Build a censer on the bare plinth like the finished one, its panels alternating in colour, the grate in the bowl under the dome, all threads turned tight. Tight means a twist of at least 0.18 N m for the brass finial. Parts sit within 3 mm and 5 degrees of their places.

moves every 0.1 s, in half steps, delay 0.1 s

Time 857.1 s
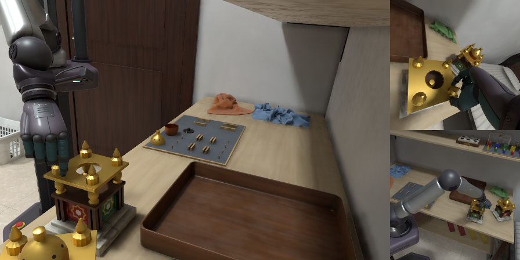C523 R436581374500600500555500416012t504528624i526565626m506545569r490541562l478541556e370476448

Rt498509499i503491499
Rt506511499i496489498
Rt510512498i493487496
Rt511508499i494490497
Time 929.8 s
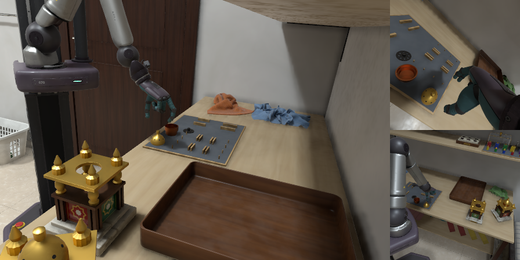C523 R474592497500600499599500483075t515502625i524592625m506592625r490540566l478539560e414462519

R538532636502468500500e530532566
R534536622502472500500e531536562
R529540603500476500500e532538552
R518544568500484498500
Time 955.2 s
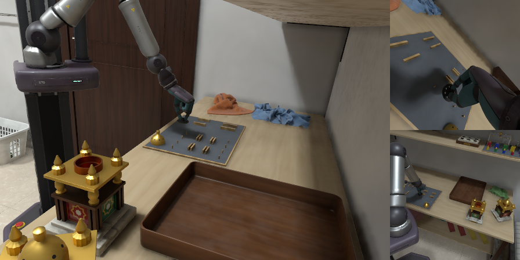C523 R492597512500600500599500490001t515534624i516556626m506545563r490543556l478541551e421468519

R453462367498526500500e467470440
R452462365498526500500t502509498e465472440
R453462367498526500500
R452462365500526500500
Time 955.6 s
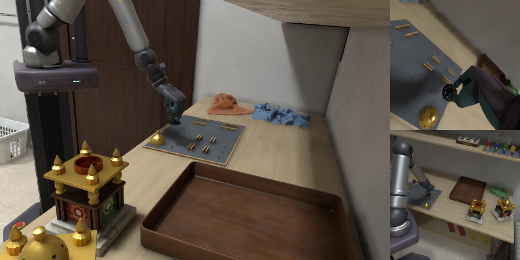C523 R485591490500600500597500475001t516534624i516556626m506545563r490543556l478541551e415463509

R453462367500526500500
R455462367500526500500
R453462367500526500500
R455460367498526500500
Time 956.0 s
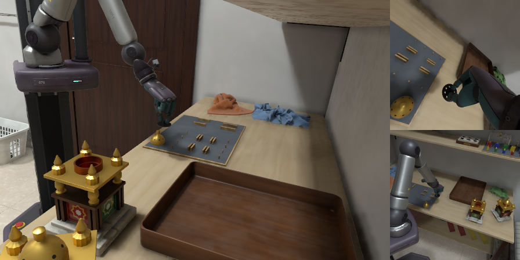C523 R478586471500600500593500462001t516534625i516556626m506545563r490543556l478541551e409460499

R452460365498526500500
R453460367498526500500
R453462367500526500500
R453462367500526500500
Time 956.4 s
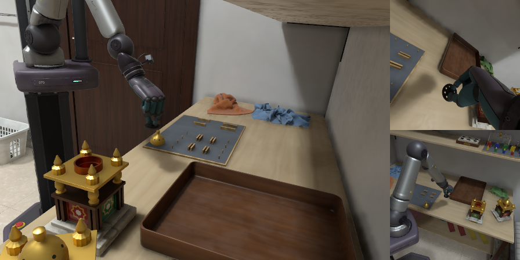C523 R471580449500600499586500449001t516534625i516556626m506545563r490543556l478541551e400458488

R452462365500526500500
R452462365500526500500
R452462365500526498500
R453462367500524498500
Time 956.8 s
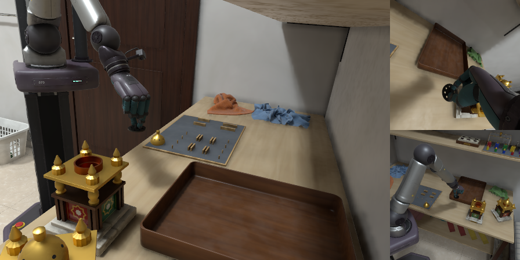C523 R463573424499600499576500435001t516534625i516556626m506545563r490543556l478541551e389459475

R453460367500524498500
R453460367498526500500
R453462367498526500500e471524452
R453468371498526500500e479528453
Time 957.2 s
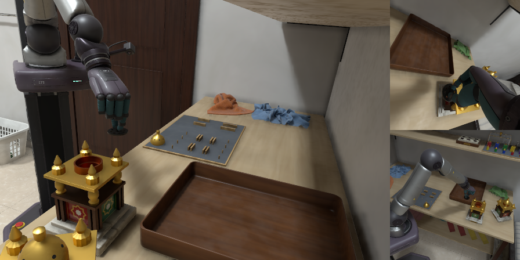C523 R456567402500600499566500425001t516534625i516556626m506545563r490543556l478541551e383461467

R457480381500524500500e487532451
R466506408500518500500
R477534439500512500500
R488552469
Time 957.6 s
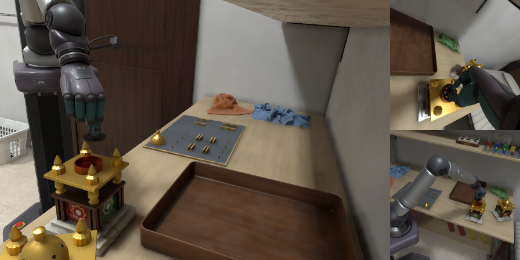C523 R450565384500600500557500418001t516534625i516556626m506545563r490543556l478541551e382465461

R494552489
R497536496
hold
hold
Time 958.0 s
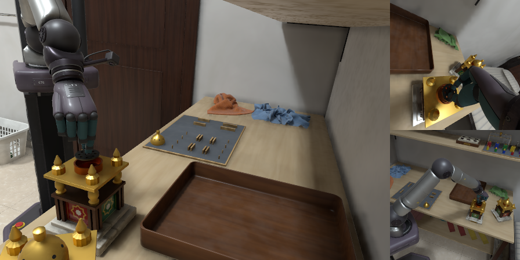C523 R449573380499600500555500417001t516534625i516556626m506545563r490543556l478541551e384470457

R498500502
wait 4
R498498502
hold
hold
hold
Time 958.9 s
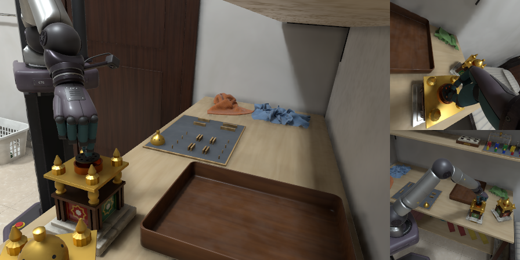C523 R449574380499600499555500417001t516534625i516556626m506545563r490543556l478541551e385470457

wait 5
R498500502
R498504502
R498508502
R498510502
R498510502
R498510502
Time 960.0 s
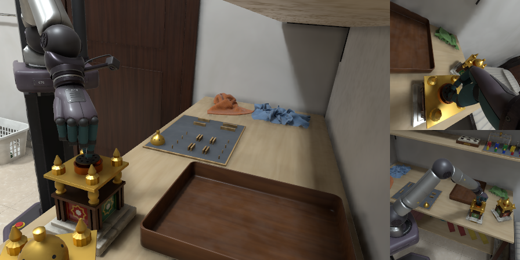C523 R449575380499600499555500417001t516534625i516556626m506545563r490543556l478541551e385471457

R498512502
R498512500
R498512500
R498510500
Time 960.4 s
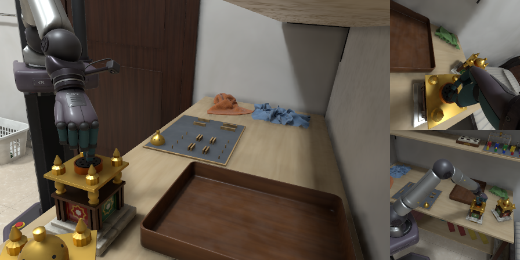C523 R449577381499600499555500417001t516534625i516556626m506545563r490543556l478541551e386471456

R498510500
R498510502
R498508502
hold
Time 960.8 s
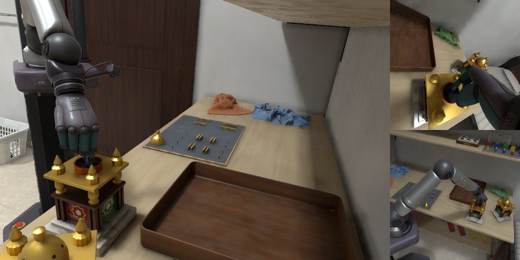C523 R449579380500600499555500417001t516534625i516556626m506545563r490543556l478541551e387472455

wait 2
R498500500
Rt501507498i501493498
Rt500503499i500498499
Rt500499500i500501500
Rt500497500i500503500
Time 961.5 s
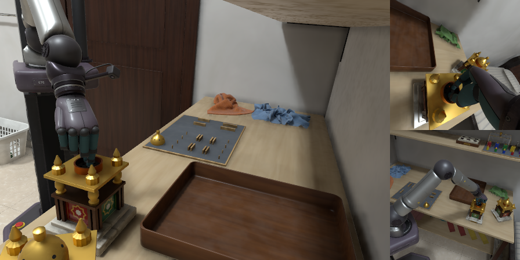C523 R449580380499600499555500417002t516534625i516557626m506545563r490543556l478541551e387473455

Rt500495500i500505500
Rt500494500i499507499m500500502r500498503l500499502
Rt499498500i499505499m500499507r500497504l501498506
Rt499501500i499502500m500499505r500498506
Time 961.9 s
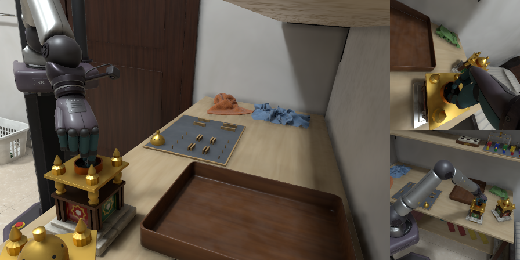C523 R449580380499600499555500417009t516529625i516561626m506545563r490543557l478541552e387473455

Rl500499502
Rm500499504r500500502l500500502
Rr500500502l500500502
Rr500500502l501499502
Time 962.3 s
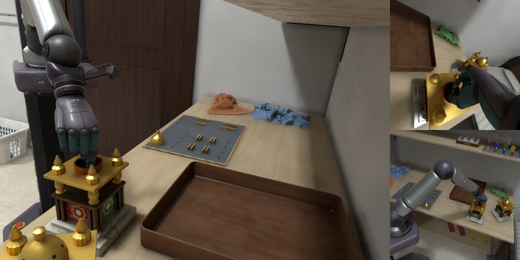C523 R449580380499600499555500417008t515530625i515564626m506543570r490540562l478539557e387473455

Rm500500502r500500502l500500502
Rm500501502r500500502
Rr500500502l500500501
R498488502
R498466502
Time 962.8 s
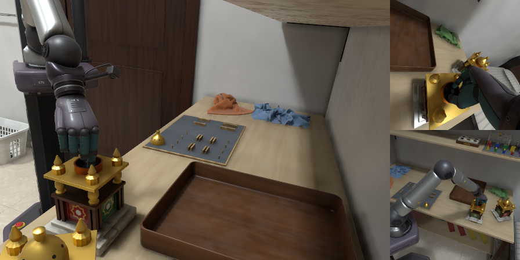C523 R449580380499600499555500417008t515530625i515563626m507543574r490540566l478539560e387473455

R499440508
R501420522500498500500
R504422542500488500500
R509446561500472500500
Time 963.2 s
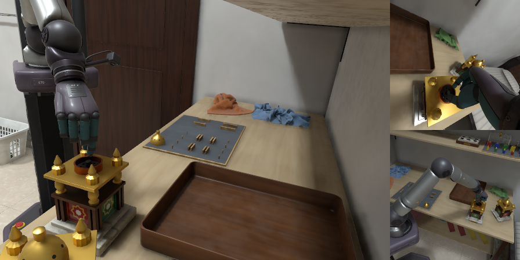C523 R449571382500600499556500417008t515530625i515563626m507543574r490540566l478539560e385469458

R513478579500460500500t500499500i500501500
R516504595500452500500
R520520608500450500500t500498500
R519526615500450500500
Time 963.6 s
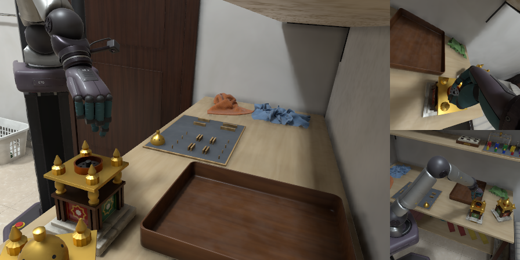C523 R451567395499600499572500431009t515529625i515564626m507543574r490540566l478539560e377464461

R521528616500450498500i500502500
R521528618502450498500
R521530618502450500500t500499500
R521530618502450500500
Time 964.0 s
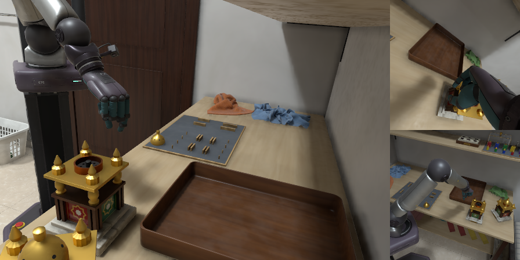C523 R456572417500600499590500457012t515528625i515566626m507543574r490540566l478539560e369465458

R521530620502450500500t500498500i499501500
R519530620500450500500
R519530620500450500500
R519528617500450500500
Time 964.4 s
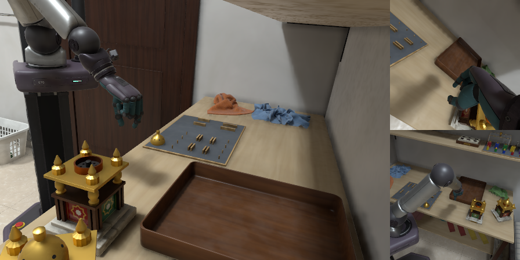C523 R459577434500600499598500481013t515526625i515566626m507543574r490540566l478539560e367467455

R520528612502450500500
R518528611502450500500
R518528609502450500500e510552456
R518526611502450500500
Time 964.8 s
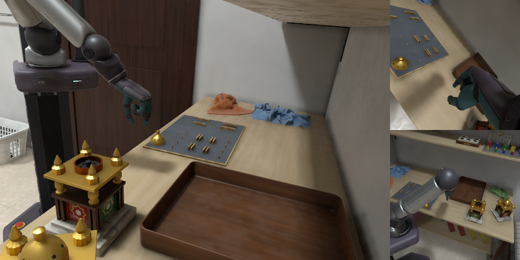C523 R462582452500600499600500510014t515526625i515566626m507543574r490540566l478539560e367473450

R520526610502450500500
R520526610500450500500
R518528611500450500500
R518528613500450498500
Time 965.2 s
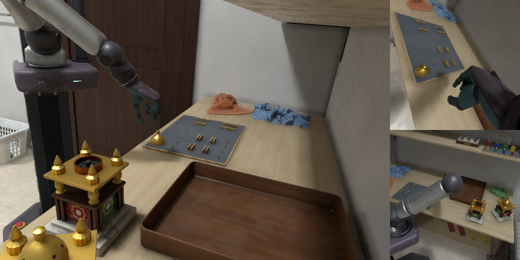C523 R466587470500600499593500537014t515526625i515566626m507543574r490540566l478539560e371480444

R518528613502450500500
R518528613502450500500
R519530604500452500500
R515534591500458500500
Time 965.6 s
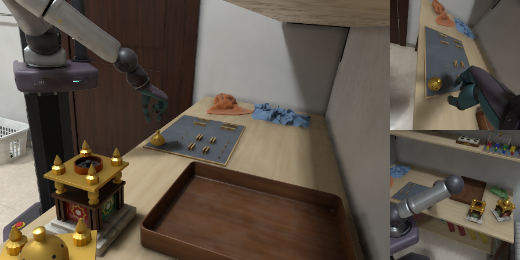C523 R469592491500600500576500565014t515526625i515566626m507543574r490540566l478539560e384491441

R510540567500470500500
R504546542
R501540518
hold
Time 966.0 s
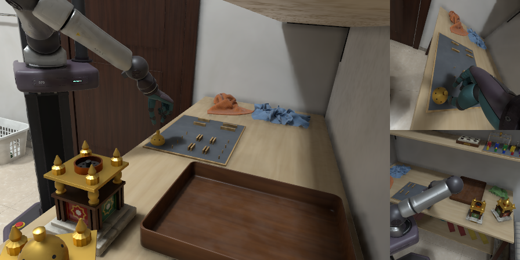C523 R471598499500600500567500574014t515526625i515566626m507543574r490540566l478539560e391496440

R498510502
hold
hold
hold
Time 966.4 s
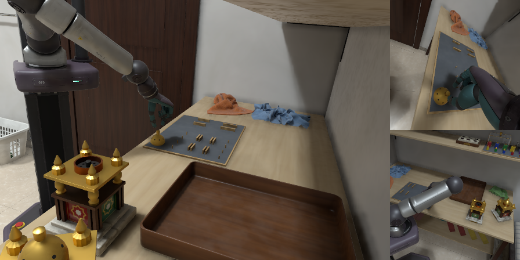C523 R471601500500600500567500574014t515526625i515566626m507543574r490540566l478539560e393498440

hold
hold
R498498500500498500500
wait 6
R496512499
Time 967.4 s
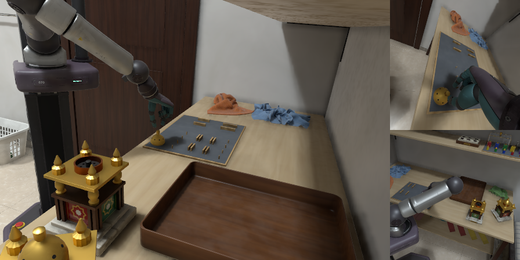C523 R471601500500600500566500575014t515526625i515566626m507543574r490540566l478539560e393499440

R496526499
R496536499
R498536498
R498526500
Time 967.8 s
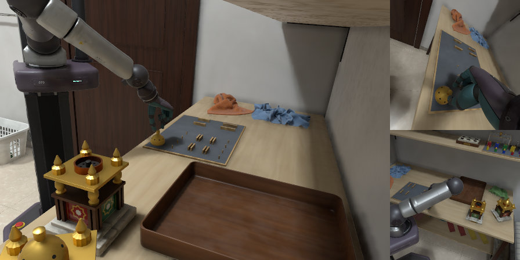C523 R471605499500600500566500575014t515526625i515566626m507543574r490540566l478539560e394501440

R498514500
hold
hold
hold
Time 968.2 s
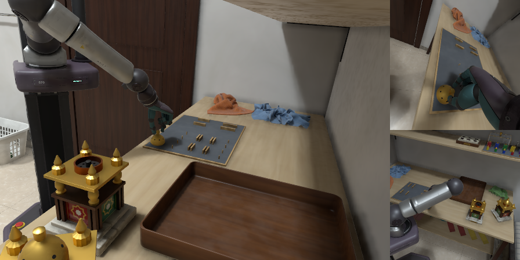C523 R471608499500600500566500575014t515526625i515566626m507543574r490540566l478539560e395503439

Rt500507500i501493500
hold
Ri501492500
Rt500506500i501492500
Rt500505500i501493500
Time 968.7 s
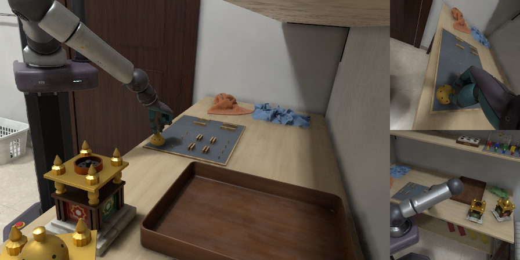C523 R471608499500600500566500575004t515532625i516559626m507543574r490540566l478539560e395503439

Rt501503499i501495498
Rt501508497i501492496m500500499r500500499l501500499
Rt502512496i502488495m500500497r500500497l501500497
Rt501513495i502488495
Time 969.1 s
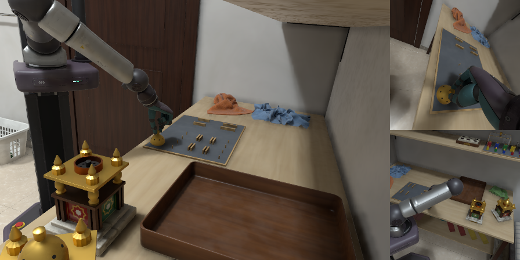C523 R471608499500600500566500575002t515533625i516557626m507544573r490540565l479539559e395503439

Rt501513496i502487496m500500497r500500497
R498488500t501512496m500500497r500500497l501501497
R498474500m500500497
R498460500m500500497r500500497
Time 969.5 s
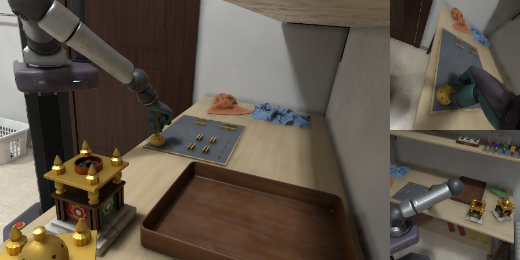C523 R471607499500600500566500575002t515534624i516557626m507544569r490540561l479539556e395503439

R496454501m500500497r500500497l500500498
R498460502
Rm500500497r500501497l500500498
R498488500
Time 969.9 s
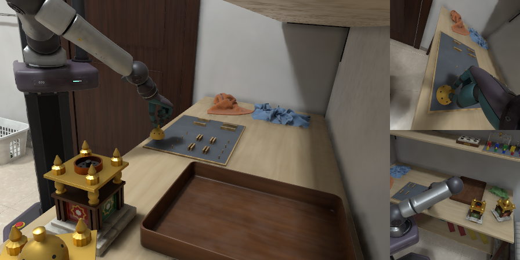C523 R471601499500600500566500575002t515534624i516557626m507544566r490540558l479540553e393499440

hold
Ri502487495m500501498r499501499l500501499
hold
R498494500
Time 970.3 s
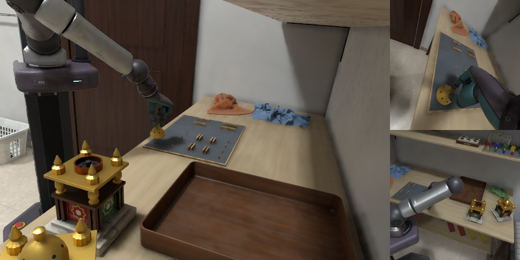C523 R471600499500600500566500575002t515534624i516557626m507544564r490541557l479540552e392498440

R497478496500502500500r500502499l500501499
R496460486500506498500
R496448458500518498500
R495444426500530498500
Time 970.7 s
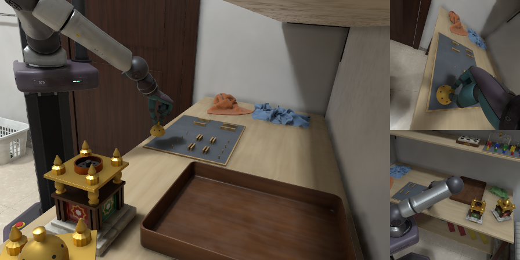C523 R471595497501600500569500573002t515534624i516557626m507545563r490543556l478542551e389495440

R495444398500542500500
R493446384500546500500e425460501
R493446380500548500500e428460506
R491448380500550500500e433458512
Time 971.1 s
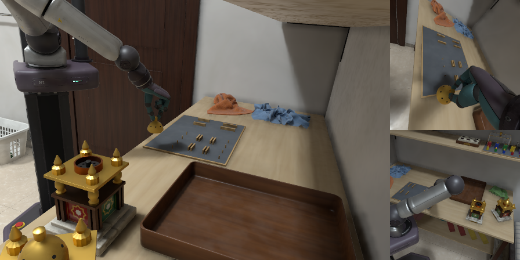C523 R471587479501600500584500554002t515534624i516557626m507545563r490543556l478542551e377488441

R489450380500550500500e442454520
R487450383500550500500e451452525
R485452383500550498500
R483452385500550498500
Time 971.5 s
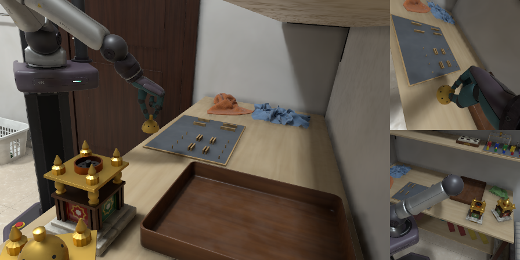C523 R469579460501600500596500528002t515534624i516557626m507545563r490543556l478542551e368480444

R482454387500548498500
R482454387498548500500
R480456388498548500500
R478456388498550500500
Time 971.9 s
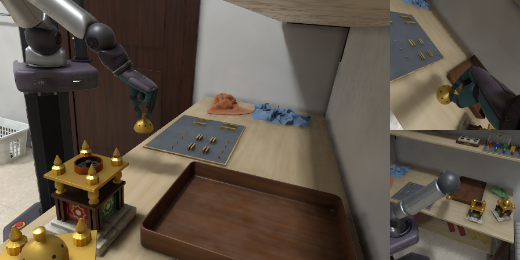C523 R467572443501600500600499504002t515534624i516557626m507545563r490543556l478542551e365475448

R476456390500550500500
R474458391500550500500
R472458393500550500500
R470460393498550498500
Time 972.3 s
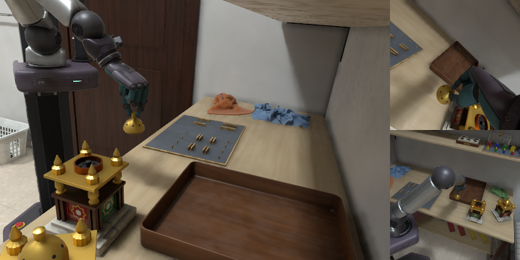C523 R463565422501600500596499472002t515534624i516557626m507545563r490543556l478542551e364468455

R468460393498550498500
R467462396498548500500
R467462398498548500500
R465464400498550500500
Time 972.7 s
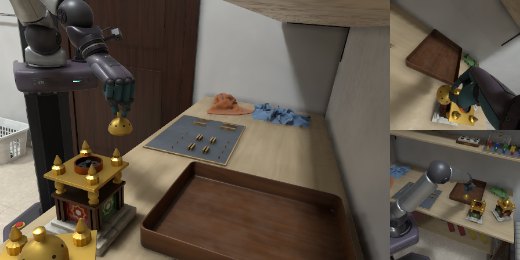C523 R458560407501600499586499449002t515534624i516557626m507545563r490543556l478542551e366464459

R463464400498550498500
R462468404500550500500
R463478412500548500500
R469490426498544500500
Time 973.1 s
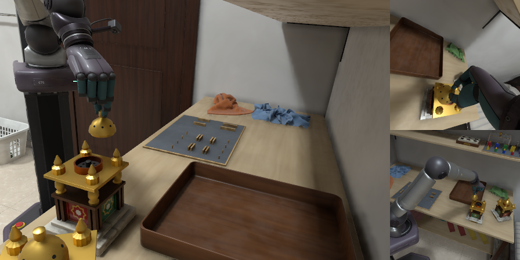C523 R452554389501600499566499425002t515534624i516557626m507545563r490543556l478542551e373463462

R476516445498530500500
R482536462498518500500
R489552479
R493552491e511522478
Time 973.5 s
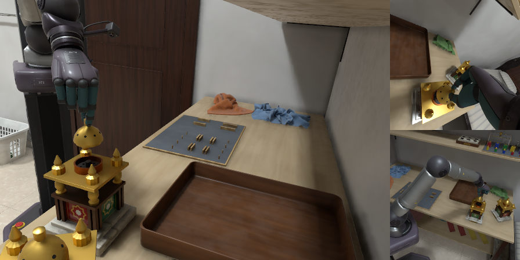C523 R449559381500600498555498416002t515534624i516557626m507545563r490543556l478542551e378465461

R496536499e506516483
Re501508490
hold
hold
